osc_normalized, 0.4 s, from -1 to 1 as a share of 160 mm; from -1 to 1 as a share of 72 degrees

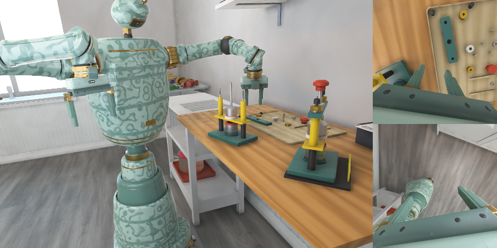R 327 -335 1080, 1 0 -100, 0 -100 0, 110. L 483 347 1007, -10 14 -98, 78 62 1, 49. Base. Camera 1011 -642 1241, -67 68 -28, 73 68 -7

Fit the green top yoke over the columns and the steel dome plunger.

[0.000, 0.000, 0.000, 0.000, 0.000, 0.000, -1.00, -0.090, 0.346, -0.275, -0.060, -0.060, 0.211, 0.10, 0.000, 0.000, 0.000]
